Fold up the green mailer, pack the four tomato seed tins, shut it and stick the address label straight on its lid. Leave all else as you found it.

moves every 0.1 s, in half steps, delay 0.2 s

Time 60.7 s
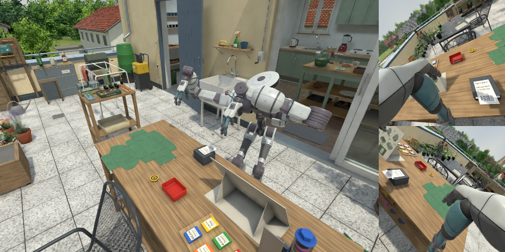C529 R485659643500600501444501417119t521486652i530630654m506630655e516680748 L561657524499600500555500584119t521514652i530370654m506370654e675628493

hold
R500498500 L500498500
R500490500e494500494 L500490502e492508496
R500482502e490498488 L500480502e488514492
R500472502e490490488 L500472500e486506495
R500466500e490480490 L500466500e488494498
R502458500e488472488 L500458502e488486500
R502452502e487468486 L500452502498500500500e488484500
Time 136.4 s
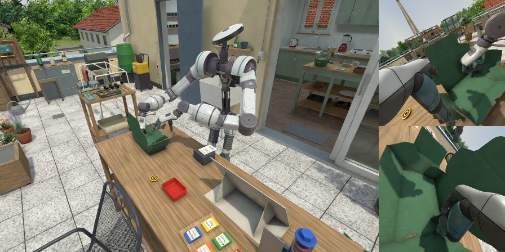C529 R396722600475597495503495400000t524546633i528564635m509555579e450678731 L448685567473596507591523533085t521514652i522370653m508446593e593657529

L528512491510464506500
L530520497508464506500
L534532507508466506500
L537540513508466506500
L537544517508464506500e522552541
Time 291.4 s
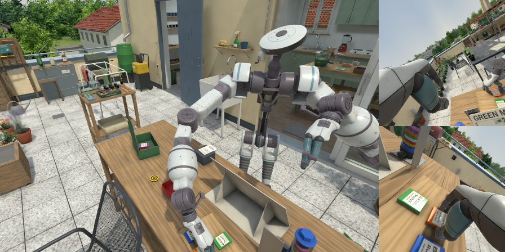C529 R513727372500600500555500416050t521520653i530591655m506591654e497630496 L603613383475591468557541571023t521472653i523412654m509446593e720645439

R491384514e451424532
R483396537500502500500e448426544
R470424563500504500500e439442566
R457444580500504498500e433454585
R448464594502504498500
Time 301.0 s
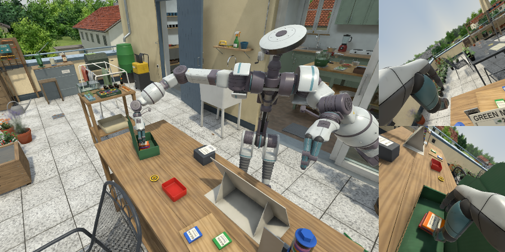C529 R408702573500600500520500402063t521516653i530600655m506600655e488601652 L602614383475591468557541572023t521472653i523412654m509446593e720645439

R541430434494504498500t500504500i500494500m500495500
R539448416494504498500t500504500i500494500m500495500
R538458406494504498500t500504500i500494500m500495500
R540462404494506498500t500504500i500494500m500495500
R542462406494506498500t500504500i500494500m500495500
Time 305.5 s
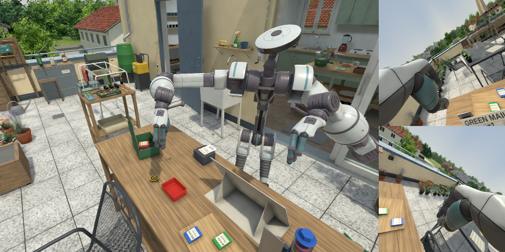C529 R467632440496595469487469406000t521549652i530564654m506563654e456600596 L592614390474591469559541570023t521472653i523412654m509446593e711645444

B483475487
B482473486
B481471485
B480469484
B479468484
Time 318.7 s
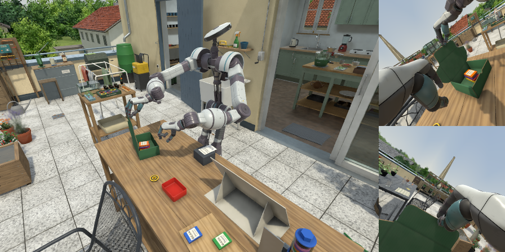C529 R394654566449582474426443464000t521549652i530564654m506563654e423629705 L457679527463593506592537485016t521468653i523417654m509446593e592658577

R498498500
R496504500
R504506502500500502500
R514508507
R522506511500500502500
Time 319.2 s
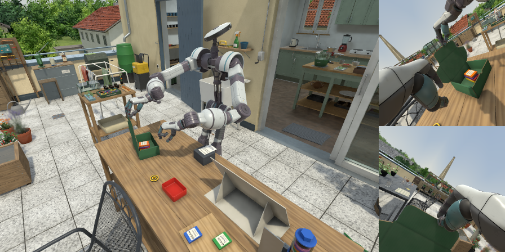C529 R394654566448582474427442464000t521549652i530564654m506563654e424629705 L457679527463593506592537485016t521468653i523417654m509446593e592658577

R525508513498500504500
R527512513498500504500
R529516513498500504500e498508508
R529518513498500504500
R531524513498500504500
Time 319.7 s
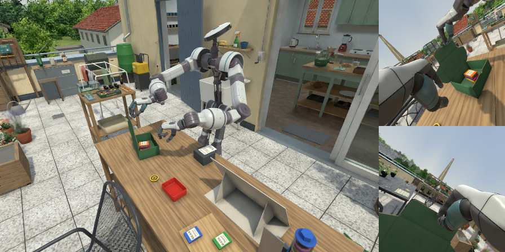C529 R400657569446580473428440464000t521549652i530564654m506563654e423632707 L457679527463593506592537485016t521468653i523417654m509446593e592658577

R531532515498500504500
R529538513498500506500
R522542511498500506500
R518548509498500506500e508524504
R510552506498500506500e508522502
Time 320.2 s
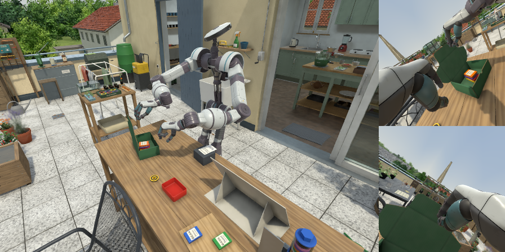C529 R408665573443577471432436466000t521549652i530564654m506563654e424638710 L457679527463593506592537485016t521468653i523417654m509446593e592658577

R504550502496500506500e510522500
R498552498496500506500e512524500
R494546496e510520498
R488540494498500504500
R484538493498500504500i500498500
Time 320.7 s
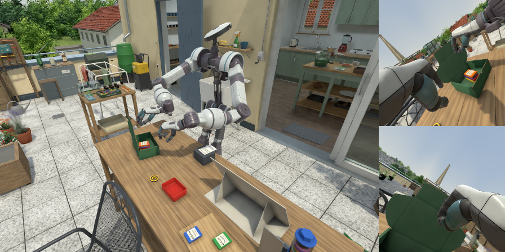C529 R409678573439573469435431467000t521549652i530564654m506563654e427644710 L457678527463593506592537485016t521468653i523417654m509446593e592658577

R484532491498500504500
R486522493498500504500
R502506502
R522490511
R541486522e494498510
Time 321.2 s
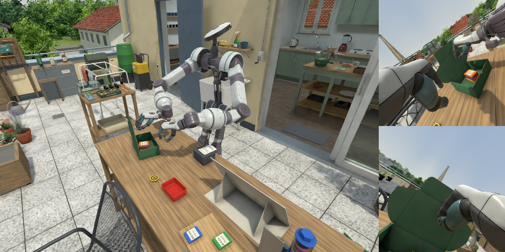C529 R406684572436570468437429468000t521549652i530564655m506563654e429647709 L457679527463593506592537485016t521468653i523417654m509446593e592658577

R553490528i500498499e496502510
R563496532e500508510
R565500529e502514508
R543500518e502510504
R516502507e502504498
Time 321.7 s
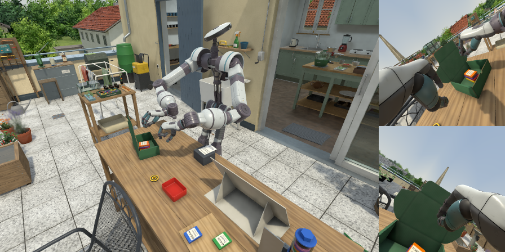C529 R419682579436570468437429468000t521549652i530564655m506563654e428649712 L457679527463593506592537485016t521468653i523417654m509446593e592658577

hold
hold
hold
hold
hold
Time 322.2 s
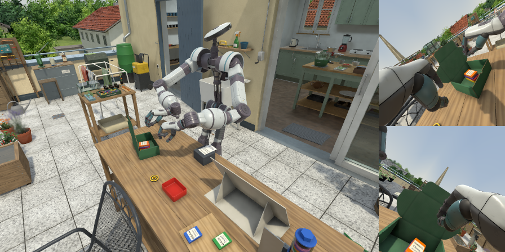C529 R421682580436570468437429468000t521549652i530564655m506563654e428649712 L457679527463593506592537485016t521468653i523417654m509446593e592658577

R500502500
hold
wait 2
R488458494502500496500
R475418487504500490500e482456495
R467392483506500488500e478440491
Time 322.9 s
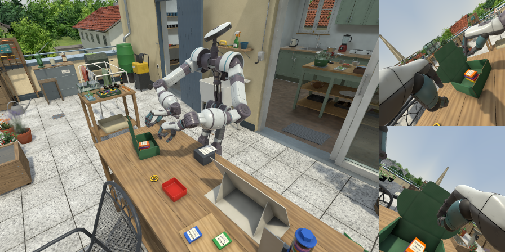C529 R421682580437571468437429468000t521549652i530564655m506563654e428649712 L457679527463593506592537485016t521468653i523417654m509446593e592658577

R467402483507500486500e480442489
R467406485507500486500e482448489
R463404481506500488500e483446487
R447420474504500490500e489450484
R431450467504500492500e497462482
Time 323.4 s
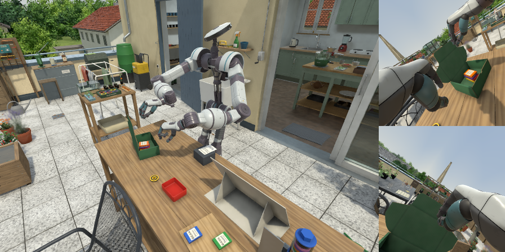C529 R413657575445579473430438465000t521549652i530564655m506563654e423634709 L457679527463593506592537485016t521468653i523417654m509446593e592658577

R418486461e503478482
R420510461e505490482
R447526474
R480524491
hold
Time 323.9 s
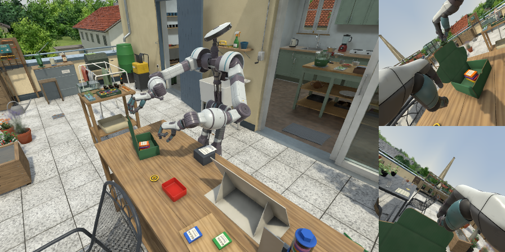C529 R397649567449582475426443463000t521549652i530564655m506563654e423628705 L457678527463593506592537485016t521468653i523417654m509446593e592658577

R502502502
hold
hold
hold
hold
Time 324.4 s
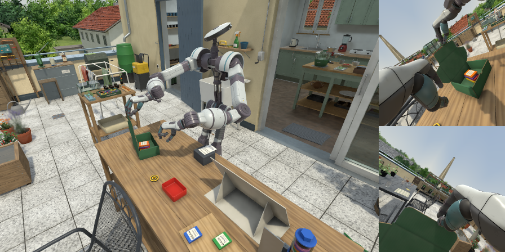C529 R394652566448582474427442464000t521549652i530564655m506563654e424629705 L457678527463593506592537485016t521468653i523417654m509446593e592658577

R500500500
R500500500
hold
R498502498
hold
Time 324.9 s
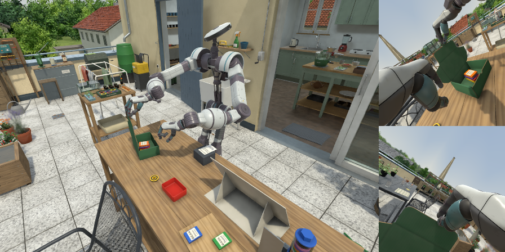C529 R394652566448582474427442464000t521549652i530564655m506563654e424629705 L457679527463593506592537485016t521468653i523417654m509446593e592658577

hold
R500506500
R498512500
R498516500
R498512500
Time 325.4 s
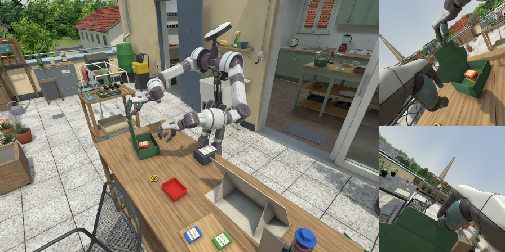C529 R394653566448582474427442464000t521549652i530564655m506563654e424630705 L457679527463593506592537485016t521468653i523417654m509446593e592658577

R500508500
R500506500
Ri500497499m500499500
hold
hold
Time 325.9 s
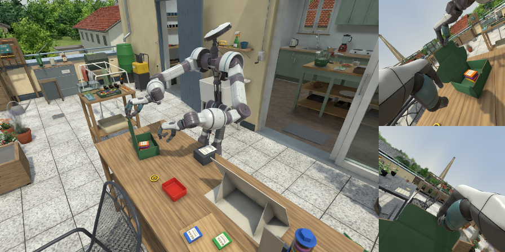C529 R394655566448582474427442464000t521549652i530564655m506564654e424631705 L457678527463593506592537485016t521468653i523417654m509446593e592658577

hold
R502504502
R508504504t501505499i500495499m500498500
R512504508498500502500
R516506509
R518510509i499496498e498504506
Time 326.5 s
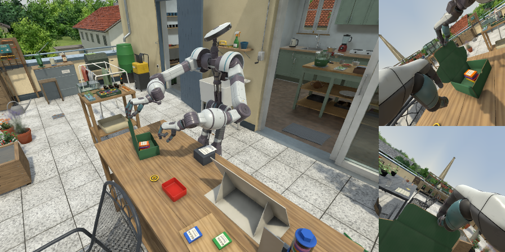C529 R395655566448581474427442464000t521550652i530564655m506563654e424632706 L457679527463593506592537485016t521468653i523417654m509446593e592658577

R520514509500500502500e498504506
R522520511498500504500e500510506
R522524511
R514522507
Rm500499500
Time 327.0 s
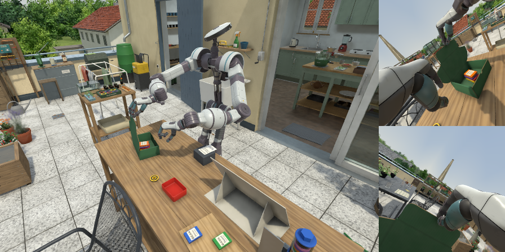C529 R401656569445579472429439465000t521550653i530564655m506564654e424633708 L457679527463593506592537485016t521468653i523417654m509446593e592658577

R496520498t501506498m500498499
Ri500495498
Rt502507498i500494498
R500514502
R506512504t501503499i500495498
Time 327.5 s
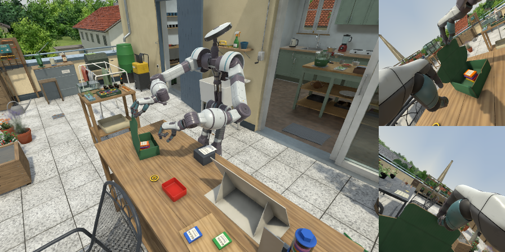C529 R402656570445579472429438465000t520551652i530564655m505564653e424633708 L457679527463593506592537485016t521468653i523417654m509446593e592658577

R512512508i499496498m500498500
R520512511t501504499
R529516515500502500500t502505499i499495498
R535522519500502502500i500494498m501497499e502512506
R537526519498500502500t502503499i500495499m501497500e502514508
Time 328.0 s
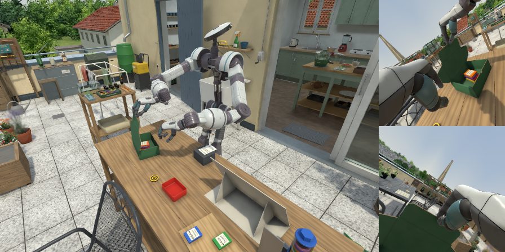C529 R406657571445579472429439465000t520551652i530564655m505564654e424635709 L457679527463593506592537485016t521468653i523417654m509446593e592658577

R533528517498500504500e502516510
R522528511m500498500
R508526504500500502500t501504499
R498526500
R492528498
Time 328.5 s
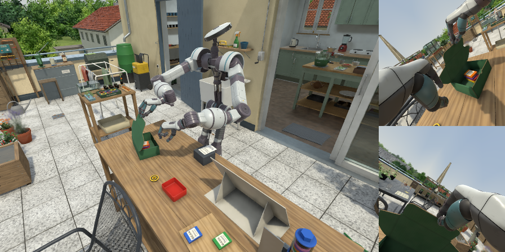C529 R415660576442577471431436466000t521550653i530563655m506563654e424638710 L457678527463593506592537485016t521468653i523417654m509446593e592658577

R490526496
Ri500496498
Rt502506498i500495498
Rt502507498m500498500
Rt502508498i499494498
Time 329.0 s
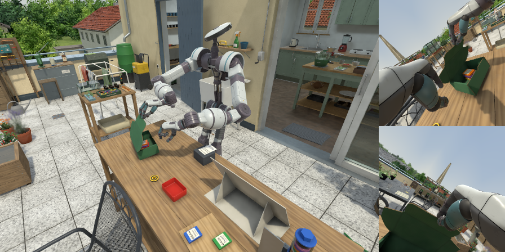C529 R415662576442576471432435466000t520550653i530563655m506562653e424639710 L457679527463593506592537485016t521468653i523417654m509446593e592658577

R492516498t502508497i499493497
R490522496t502509497m500497499
R486530495500500500500t502510497i500492497
R482536493t502511496
R476538491498500500500t502512496i500491497
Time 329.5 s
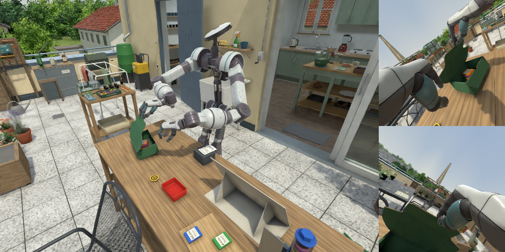C529 R414663576442576471432435466000t520550652i529563654m506562653e425639710 L457678527463593506592537485016t521468653i523417654m509446593e592658577

R471536487t503513496i499490496m500496499
R478542491498500502500e506510498
R488550496498500506500t502511496i499491496e508516498
R494554498496500506500t502507498i500494498m500499500e510522500
R494552496496500506500t502504499i500496499e512524500
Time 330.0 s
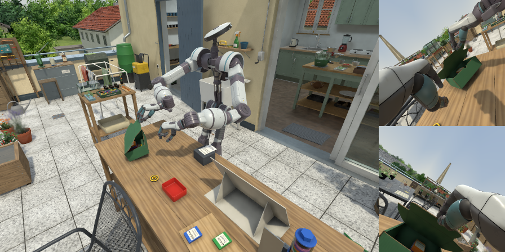C529 R410670574441575470433434466000t520551652i530563655m506561653e426642710 L457678527463593506592537485016t521468653i523417654m509446593e592658577

R488548494e512520498
R482546493498500504500i499495498m501500500e512516496
R480540491498500504500
R480534491498500504500
R484524495
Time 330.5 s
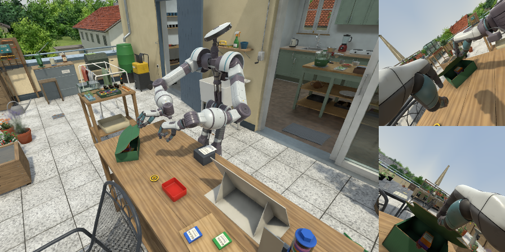C529 R407682572437571469437429468000t521550653i530563655m506561654e429647709 L457678527463593506592537485016t521468653i523417654m509446593e592658577

hold
hold
hold
R510500506
R524494511
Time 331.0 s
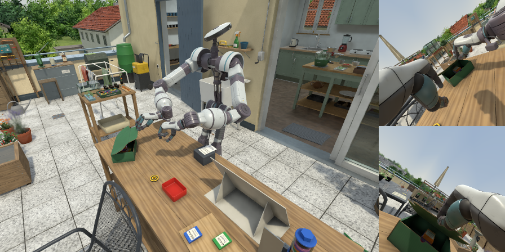C529 R405685571436570468438428469000t521550653i530563655m506562654e430648709 L457678527463593506592537485016t521468653i523417654m509446593e592658577

R543490520e496504510
R555492526e496504512
R565496531i500497498m500500499e498510512
R565500529t502506498i500496498e502514510
R543502518t502507498i500495498e502510506
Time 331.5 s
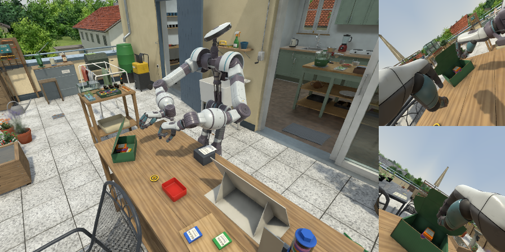C529 R414683576436570468437428469000t520550653i530563655m506562654e429650712 L457678527463593506592537485016t521468653i523417654m509446593e592658577

Rt502508498i499494498m500499500
R500502500t501505499i499495499
Rt501501500i500497499m499500500
Rt501500500i500498499
hold
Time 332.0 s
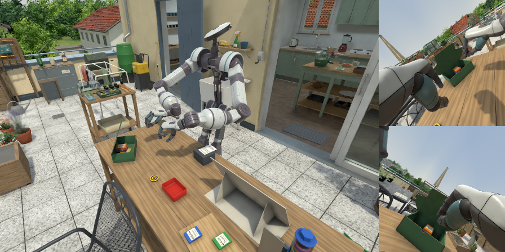C529 R421683579436570468438428469000t520551653i530565655m506563654e429651712 L457678527463593506592537485016t521468653i523417654m509446593e592658577

R502500500t501501499
R504500502i500498499
hold
hold
hold
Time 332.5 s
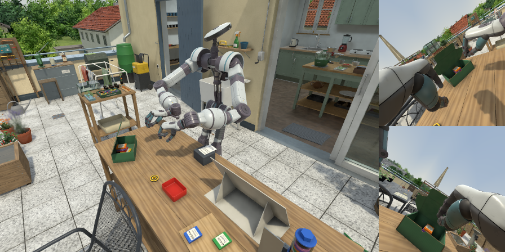C529 R422683580436570468437428469000t520550652i530564655m505563654e429651712 L457678527463593506592537485016t521468653i523417654m509446593e592658577

R500458508 L466502509512492500500t500504500i499496500
R501414518500498498500e473462515 L433510521526484499500
R499388526502494494500e461444528 L413518529532482499500
R497396532506488490500e459444538 L413526527532480499500i500499500
R503402532509480484500e458444548 L415528529530480497500
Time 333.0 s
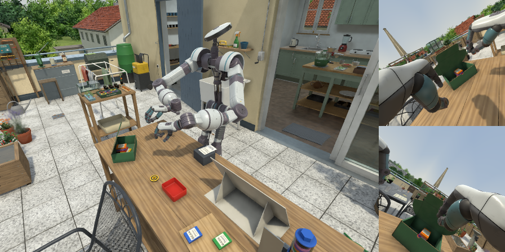C529 R422669583438571467437429468000t520550652i530564654m505563654e425644715 L446680531463591517592538499021t521471653i522413655m509446593e582659578

R505412530511478480500e460444550 L419524527530480497500
R505442520509484486500 L419524525532480499500
L419528525532480499500
Rm501500500 L417530525530480499500
L417528525530478499500
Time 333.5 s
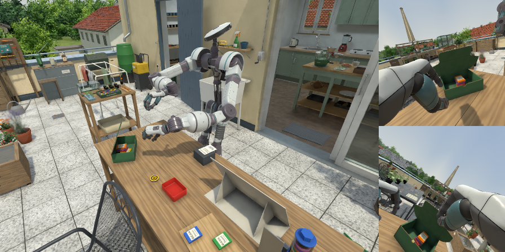C529 R423651589451580465435440454000t520550652i530564654m505563654e417634724 L426686538460585535592533522022t521471653i522413655m509446593e567660582

L415528527530478499500
Rt501502500 L415536529528482499500
L419554527520486499500
L429568523510490500500
L451560516
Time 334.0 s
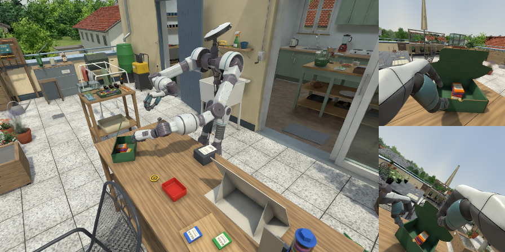C529 R423652588451580465435440454000t520550653i530565654m506563654e417634724 L402696546454573550586522546022t521471653i522413655m509446593e543660592

R500500498 L472540509500498500500
L488516500
hold
hold
hold
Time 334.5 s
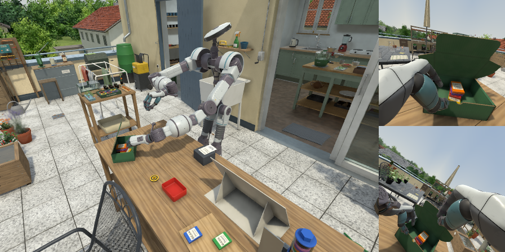C529 R423651588451580465435440454000t520550653i530565655m506563654e417634724 L395705549453572551585521548022t521471653i522413655m509446593e533658598

L500502500
hold
R498500500
R496500500
hold
